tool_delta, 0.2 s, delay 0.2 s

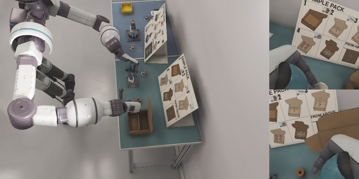R -16 1231 685, -14 74 66, 93 34 -17, 8, tips 21 37 153, 24 78 155, 9 54 93. L -11 1221 874, 5 69 -73, -89 -30 -34, 0, tips 21 -49 153, 25 -67 155, 8 -55 79. Base. Camera 1393, 0 84 54, 100 0 0

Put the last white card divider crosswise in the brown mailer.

R534467518519530509499t500500501i500500500m500500499 L520523497487530489500t501492498i501508497m500500500
